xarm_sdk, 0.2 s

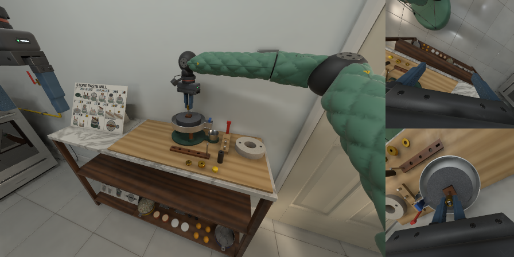R 797 71 198, 0 0 -100, 50 87 0, 16. L 376 347 354, 0 0 -100, 0 100 0, 110. Camera 150 10 446, 86 5 -51, 6 -100 0
right.set_servo_cartesian([796.8, 71.1, 198.5, 180.0, -0.2, 150.3])
right.set_gripper_position(122)
left.set_servo_cartesian([375.8, 346.7, 353.8, -179.9, -0.1, -180.0])
left.set_gripper_position(850)

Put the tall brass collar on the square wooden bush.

right.set_servo_cartesian([796.9, 71.1, 179.4, 179.9, -0.2, 150.3])
right.set_gripper_position(1)
left.set_servo_cartesian([375.8, 346.4, 353.9, -180.0, 0.0, -180.0])
